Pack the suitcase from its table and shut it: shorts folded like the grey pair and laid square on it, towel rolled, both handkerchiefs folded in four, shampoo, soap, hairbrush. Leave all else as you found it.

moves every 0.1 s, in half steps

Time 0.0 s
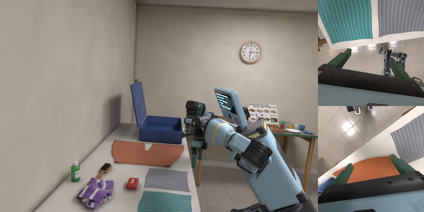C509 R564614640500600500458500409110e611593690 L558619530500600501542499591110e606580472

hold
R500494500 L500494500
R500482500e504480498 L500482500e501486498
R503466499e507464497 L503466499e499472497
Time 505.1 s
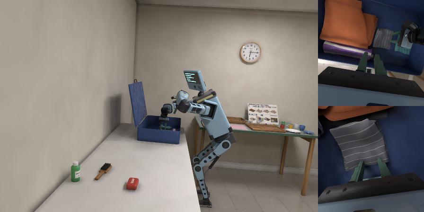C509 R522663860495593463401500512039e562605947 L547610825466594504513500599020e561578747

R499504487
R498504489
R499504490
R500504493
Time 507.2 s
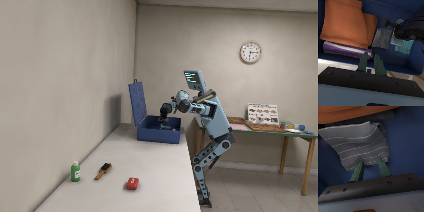C509 R521664855500600500401500512039e558597922 L547610825466594504513500599020e561578747

R500502500518500498500
R501502503516500498500
R502502511513500499500
R503502521511500498500
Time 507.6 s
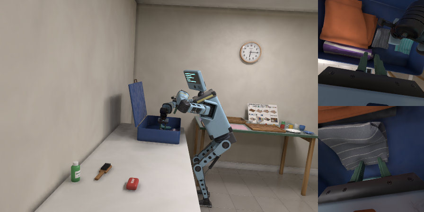C509 R522664856501599511401500512039e559596916 L547610825466594504513500599020e561578747

R504504527
R505504525
R503504517
hold
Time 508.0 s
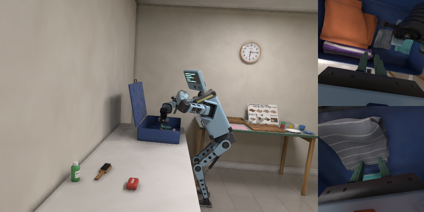C509 R522664860502599513401500512039e558596920 L547610825466594504513500599020e561578747

hold
hold
R499494502500500500500
R499482502497500501500e499482509
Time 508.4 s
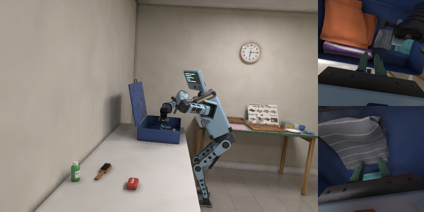C509 R522663861502599513401500511039e558595920 L547610825466594504513500599020e561578747

R499468502492502502500
R501458503487502501500
R501456503484500502500
R499458502484500502500
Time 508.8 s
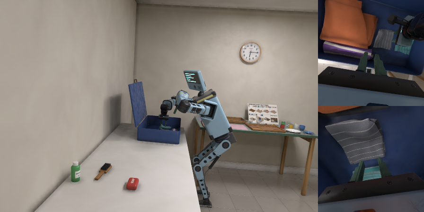C509 R522655861500600505401500512039e558591926 L547610825466594504513500599020e561578747

R501460503484500502500
R501462503484500502500
R499470504487500501500
R499480504490500501500
